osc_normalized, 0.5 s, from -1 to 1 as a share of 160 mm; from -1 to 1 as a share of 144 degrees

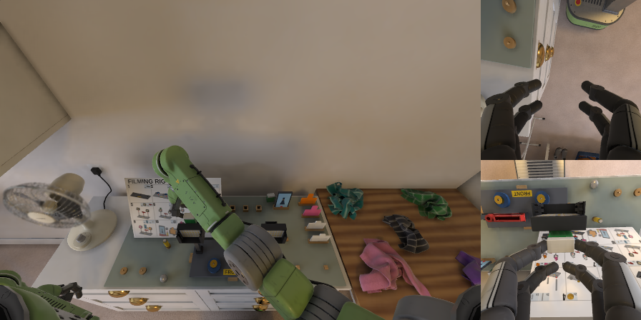R 464 185 287, 0 -1 -100, 0 100 -1, 33, tips 18 -24 147, 18 25 147, -18 10 143, -18 -12 144. L 196 550 142, 0 0 -100, -99 -16 0, 59, tips 18 38 146, 18 -37 147, -18 -37 147, -18 37 147. Base. Camera 115 3 887, 72 0 -70, 0 -100 0

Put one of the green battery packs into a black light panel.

[-0.007, -0.019, -0.078, 0.008, 0.007, 0.004, 0.72, 0.000, -0.012, 0.006, 0.000, 0.020, 0.007, 0.000, 0.011, 0.006, 0.000, -0.016, 0.009, 0.000, 0.000, 0.000, 0.000, 0.000, 0.000, 0.07, 0.000, 0.000, 0.000, 0.000, 0.000, 0.000, 0.000, 0.000, 0.000, 0.000, 0.000, 0.000, 0.000, 0.000, 0.000]
